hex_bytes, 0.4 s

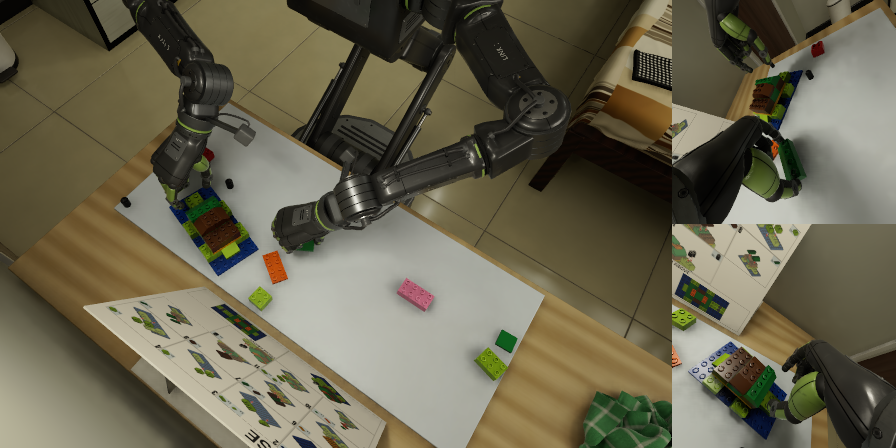R -246 764 458, 0 100 0, -66 0 -75, 30, tips 15 15 125, 15 78 125, 6 43 74, -10 40 66, -22 39 60. L -47 835 402, 1 100 0, 100 -1 -8, 38, tips 15 -11 124, 15 -84 125, 6 -44 65, -10 -41 58, -22 -41 53. Base. Camera 877, 3 89 46, 100 -3 0

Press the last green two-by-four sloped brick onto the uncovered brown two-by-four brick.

73D7FA78A8037FB36ABB77FF82B7FA8007DD7FA8008008008008008008008008007BA5E767B8047F8505C1E8008008008008008008007EE7DF8027F27F37FB7F47ED800800800
